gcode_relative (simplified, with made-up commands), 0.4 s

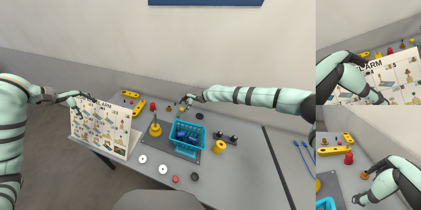R 577 -139 176, -15 46 -88, 95 31 -1, 37, tips 13 6 105, 13 74 107, 5 37 62. L 419 309 309, -3 -42 -91, -100 9 0, 81, tips 13 10 103, 18 -89 104, 3 -90 105. Base. Head 2 40. Camera 115 3 631, 72 2 -70, 3 -100 0

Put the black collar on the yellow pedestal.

T1 G91 G1 X29.3 Y-75.4 Z-35.2 A0.1 B-0.2 C-16.3 S48.1
